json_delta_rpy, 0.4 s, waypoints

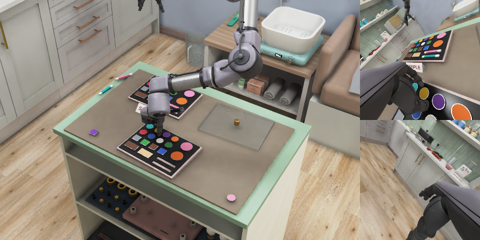R 544 -327 104, 0 0 -100, 100 0 0, 96, tips 15 -12 123, 26 105 124, 5 106 125, -16 106 122, -40 102 103. L 298 475 40, -1 1 -100, -50 86 1, 19, tips 15 -23 125, 22 -69 126, 5 -44 65, -12 -42 58, -28 -39 52. Base. Camera -82 1749 1222, 17 -74 -65, -97 -23 0

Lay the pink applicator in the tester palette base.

{"right": {"position": {"x": -0.1, "y": -0.1, "z": 0.0}}, "left": {"position": {"x": -0.2, "y": -0.4, "z": 28.6}, "grip": 0.19, "thumb": {"thumb_x": 0.0, "thumb_y": -0.1, "thumb_z": 0.0}, "index": {"index_x": 0.1, "index_y": 0.3, "index_z": 0.1}, "middle": {"middle_x": 0.0, "middle_y": 0.3, "middle_z": 6.7}, "ring": {"ring_x": 0.0, "ring_y": 1.3, "ring_z": 6.4}, "little": {"little_x": 0.1, "little_y": 1.3, "little_z": 5.4}}, "base": {"forward": 0.0, "left": 0.1, "turn_left": 0.0}}
